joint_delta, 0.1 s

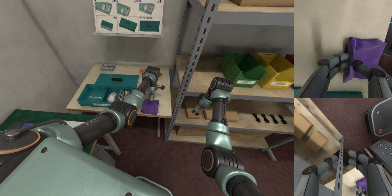R joints 38 -13 70 -3 -103 -153, 616 -108 894, 8 13 -99, -93 36 -2, 26, tips 0 -22 145, 12 21 147, -12 21 146. L joints 47 -4 46 -2 -93 19, 640 201 834, -1 0 -100, -96 -29 1, 0, tips 0 21 143, 12 5 144, -12 6 143. Torso joints 733. Base. Head 22 50. Camera 127 29 1490, 59 24 -77, 37 -93 0

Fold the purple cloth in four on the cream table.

R500500501500499500501t500500500i500501500m500500500 L510502480502514499500t500482493i500513492m500513492 B500500500
